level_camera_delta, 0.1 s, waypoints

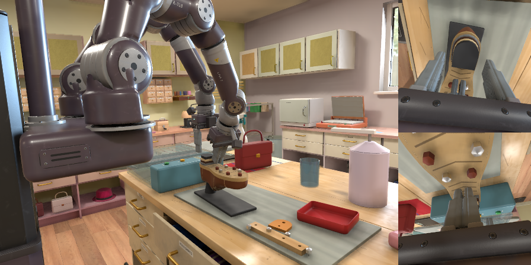R 51 219 905, -23 86 45, -88 1 -47, 4. L 20 192 964, -1 100 -1, 88 1 47, 61. Base. Camera 1178, -1 14 99, 100 5 0

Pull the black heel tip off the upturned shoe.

R501503501500502500503 L501503501500498500496 B501500501
